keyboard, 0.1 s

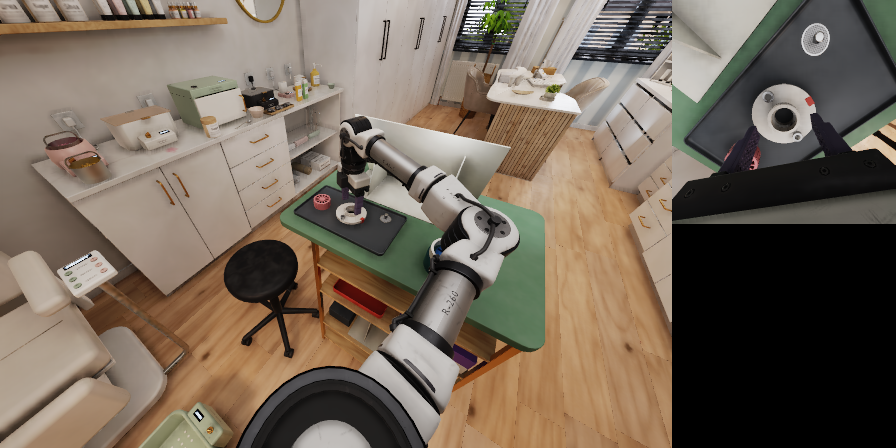R 48 443 561, 0 100 0, 43 0 -90, 72. Base. Camera 500, 0 69 72, 100 0 0

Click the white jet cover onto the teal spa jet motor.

> f6
